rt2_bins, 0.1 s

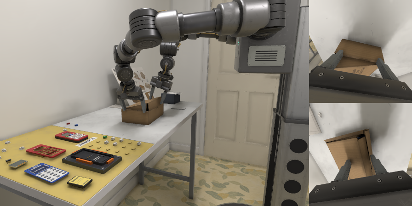R 532 -53 102, 31 -1 -95, -95 4 -31, 58. L 595 110 79, -2 -43 -90, 100 -4 0, 100. Base. Camera 185 1013 308, 31 -93 -20, -95 -32 0

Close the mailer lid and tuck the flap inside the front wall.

0 126 128 125 127 134 128 121 128 128 128 128 128 128 24 128 128 128
